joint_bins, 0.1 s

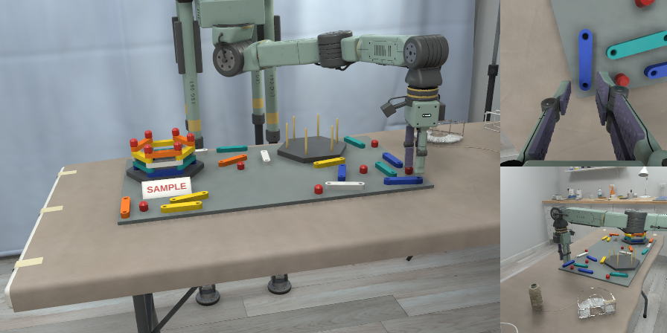R joints -47 97 90 42 85 95 108, 850 305 59, 0 0 -100, -98 22 0, 33. Torso joints 550. Base. Camera 1828 -242 470, -92 16 -36, 18 98 -4

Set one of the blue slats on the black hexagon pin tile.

126 126 129 132 129 126 126 71 128 128 128 128
